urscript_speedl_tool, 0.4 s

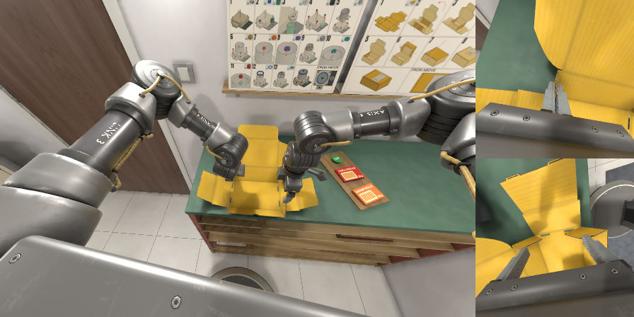R 180 530 315, 2 99 12, -9 12 -99, 104. L -25 576 417, 4 85 53, 100 0 -8, 2. Base. Camera 626, 0 76 65, 100 0 0

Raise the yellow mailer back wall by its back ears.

speedl(in_tool([0.001, -0.003, 0.010, -0.17, 0.00, 0.00]), a=5) # right
rq_move(12) # right
speedl(in_tool([-0.009, 0.003, -0.013, -0.01, 0.35, 0.01]), a=5) # left
rq_move(255) # left
set_base([0.000, 0.000, 0.000])
